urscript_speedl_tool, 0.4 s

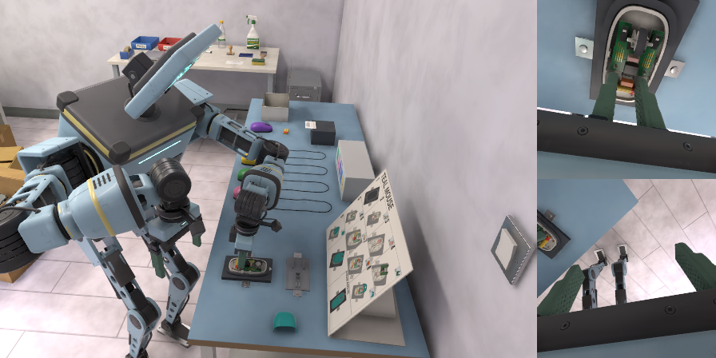R -182 647 665, 0 100 0, -53 0 -85, 110. L -49 840 851, -11 99 1, -6 0 -100, 22. Base. Camera 1699, 2 54 84, 100 -3 0

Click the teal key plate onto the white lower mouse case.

speedl(in_tool([0.000, 0.000, 0.000, 0.00, 0.00, 0.00]), a=5) # right
rq_move(0) # right
speedl(in_tool([-0.002, -0.009, -0.068, 0.01, 0.10, 0.00]), a=5) # left
rq_move(116) # left
set_base([0.000, 0.000, 0.000])
